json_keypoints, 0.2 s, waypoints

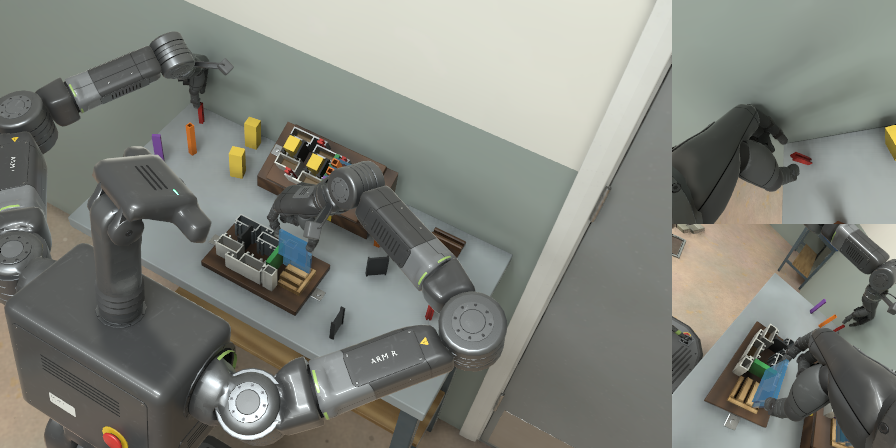R 410 -67 143, -1 0 -100, 1 100 0, 37, tips 15 10 124, 15 79 125, 6 45 63, -10 42 56, -22 42 51. L 673 341 81, 0 0 -100, -93 -38 0, 19, tips 15 -23 125, 15 -70 126, 6 -43 74, -10 -40 66, -21 -39 59. Base. Camera -345 -509 1277, 57 27 -78, 50 -86 7
{"right": {"points": [410.8, -67.5, 262.7, 409.8, -95.4, 142.5, 410.5, -38.5, 142.8], "thumb": [15.4, 10.1, 124.4], "index": [15.2, 79.4, 125.3], "middle": [6.3, 44.8, 62.9], "ring": [-9.8, 42.0, 55.9], "little": [-21.8, 41.9, 50.9]}, "left": {"points": [672.7, 340.2, 200.9, 654.8, 333.4, 80.9, 690.8, 348.1, 81.0], "thumb": [14.9, -23.1, 124.6], "index": [14.8, -70.4, 125.5], "middle": [6.5, -43.5, 73.9], "ring": [-9.8, -40.0, 66.0], "little": [-21.2, -39.4, 59.4]}, "base": [0.0, 0.0, 0.000]}

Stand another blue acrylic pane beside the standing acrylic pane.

{"right": {"points": [410.0, -66.7, 247.6, 409.0, -87.0, 127.5, 409.5, -45.5, 127.7], "thumb": [16.1, 30.6, 121.5], "index": [16.9, 60.2, 122.3], "middle": [6.3, 44.8, 62.8], "ring": [-9.9, 41.9, 56.1], "little": [-21.3, 41.5, 51.1]}, "left": {"points": [672.7, 340.2, 200.9, 654.8, 333.5, 80.9, 690.8, 348.1, 81.0], "thumb": [15.0, -22.8, 124.5], "index": [14.9, -70.1, 125.1], "middle": [6.6, -43.9, 73.8], "ring": [-9.8, -40.2, 65.5], "little": [-20.5, -39.4, 59.5]}, "base": [-0.2, 0.3, 0.000]}
